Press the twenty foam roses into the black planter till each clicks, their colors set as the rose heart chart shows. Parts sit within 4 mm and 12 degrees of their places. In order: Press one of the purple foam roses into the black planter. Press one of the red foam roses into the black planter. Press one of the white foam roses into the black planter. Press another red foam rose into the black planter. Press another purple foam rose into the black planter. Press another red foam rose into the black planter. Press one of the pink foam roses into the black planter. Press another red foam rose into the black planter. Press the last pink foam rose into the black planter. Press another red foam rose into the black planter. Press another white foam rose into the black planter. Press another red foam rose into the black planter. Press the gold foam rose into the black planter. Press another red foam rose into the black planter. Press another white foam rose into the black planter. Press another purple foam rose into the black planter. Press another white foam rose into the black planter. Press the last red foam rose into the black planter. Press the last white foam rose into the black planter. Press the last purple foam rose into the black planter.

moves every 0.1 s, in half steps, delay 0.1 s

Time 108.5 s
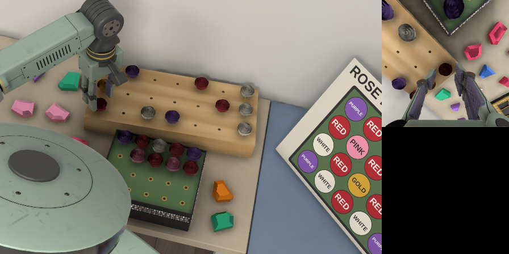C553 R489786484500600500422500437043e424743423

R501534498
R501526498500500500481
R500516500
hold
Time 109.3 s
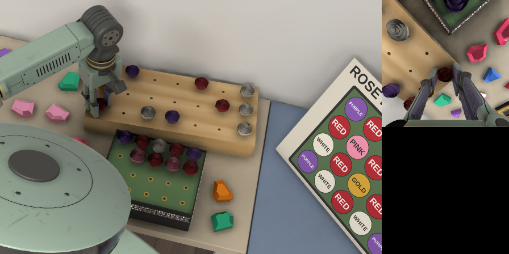C553 R489793484500600500422500437031e423746423

R500496500
R500488500
R500466500
R501442498
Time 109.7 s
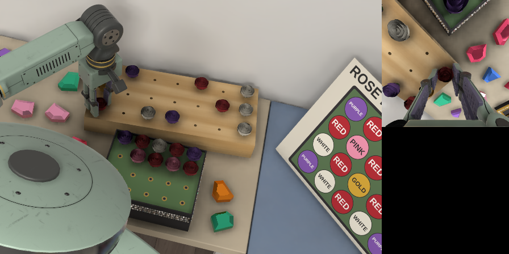C553 R489792484500600500422500437031e423746423

R503424490500502500500
R510422478500504500500
R520438454500504500500
R529456431499504502500
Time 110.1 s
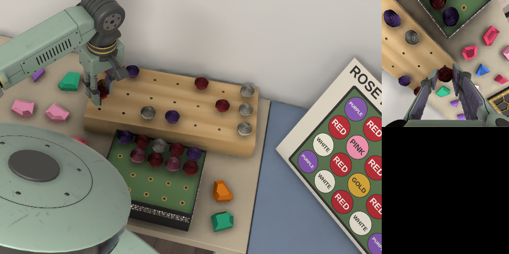C553 R489780482500600500422500438031e424739423

R533476415499506502500
R537490408498506499500
R537502408498504499500e488486477
R536508410498504499500
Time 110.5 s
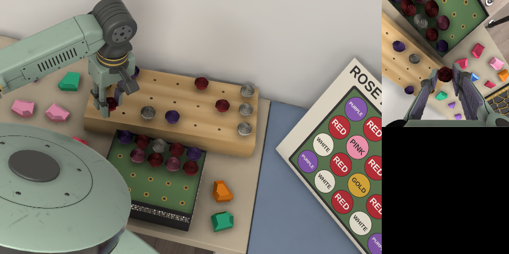C553 R495772468499600501420500440031e423735419

R531520423498504499500
R525534441497504498500
R514538469
R504532489498502499500
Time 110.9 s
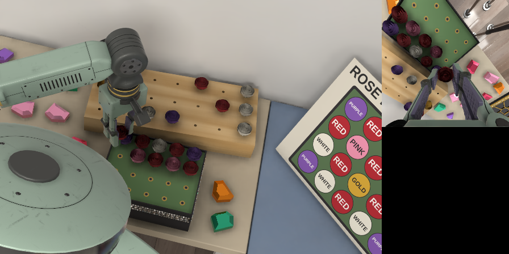C553 R503775450500600501418500443031e421734416

R501518498
hold
hold
hold
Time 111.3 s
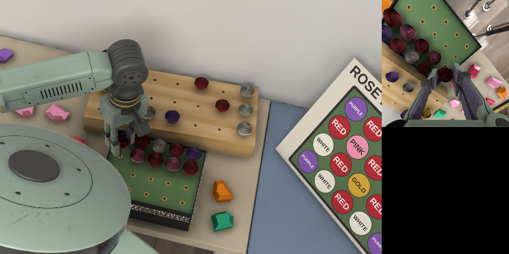C553 R504780448500600500417500444031e421736416

hold
R500504500
R499510502
R499518502
R500526500
R500530500
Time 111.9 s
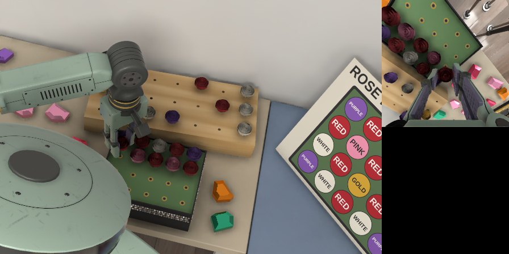C553 R503782448500600500417500444031e420737416

R498532499
R500528500
R500524500
hold
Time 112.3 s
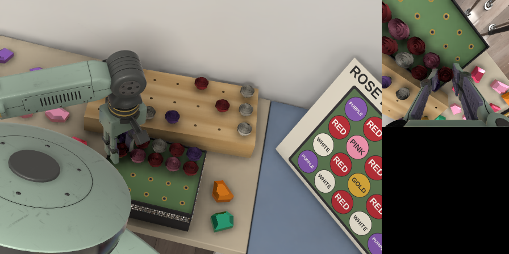C553 R503788448501600500417501444031e419740417

R501506498
R500506500
hold
R500506500499500502515
R500504500499500502511
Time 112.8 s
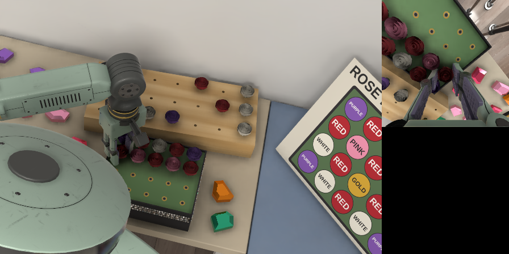C553 R503789448501600500417501444031e419740417

R500502500
hold
hold
R500498500
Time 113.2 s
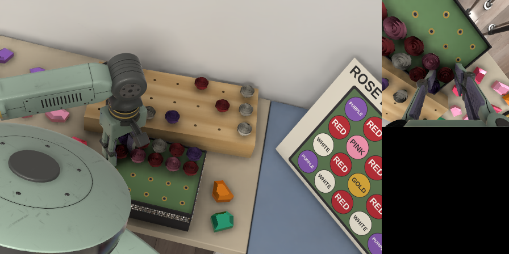C553 R503789448500600500417500444042e420740417

R500494500
R500476500
R502456501
R510438506
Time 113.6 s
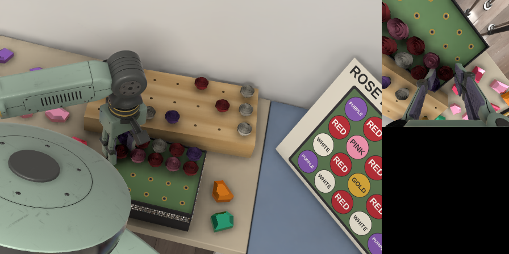C553 R503786448500600500417500444042e420739417

R521434515500498500500
R545448533
R568470551500498500500e567464553
R584488563500498500500
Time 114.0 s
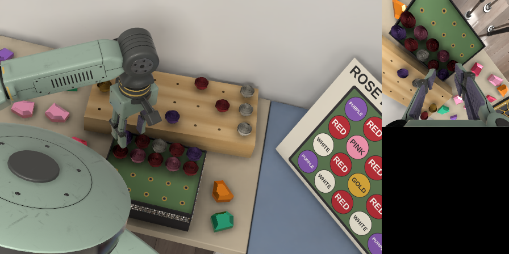C553 R510774453500600500418500443042e425733420

R588496567
R588500567501498498500
R589502566501496498500
R589502566
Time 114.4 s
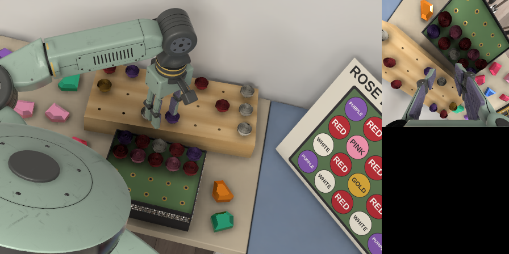C553 R527773466500600499419499442042e442729433

R589502566503498499500
R589502566503498499500
R588502567503496499500
R588502567
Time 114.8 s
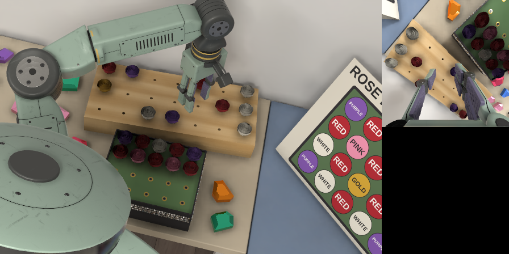C553 R546773480500600499420499440042e462729443

R586502566503498499500
R587502565503498499500
R589504566
R586512564503498499500
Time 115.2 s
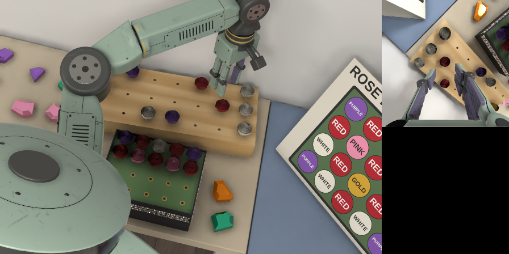C553 R561773492500600499421499439042e485731449

R579524560503496499500
R555544544
R532562525
R511558513
